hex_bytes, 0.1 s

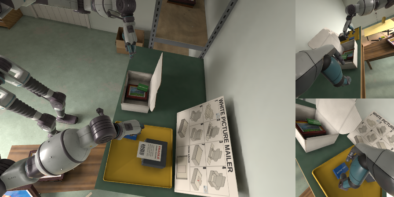R 4 794 245, 0 100 0, 95 0 32, 32, tips 23 22 137, 24 95 138, 8 54 93. L -29 685 716, 3 100 -8, -36 9 93, 33, tips 22 -21 153, 22 -94 154, 8 -54 92. Base. Camera 1692, 11 86 50, 99 -12 0

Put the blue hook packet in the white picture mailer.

7F980A8077FF80A711BBF800800800800800800800800800800800800800800800BA3800800800800800800800800800800800800
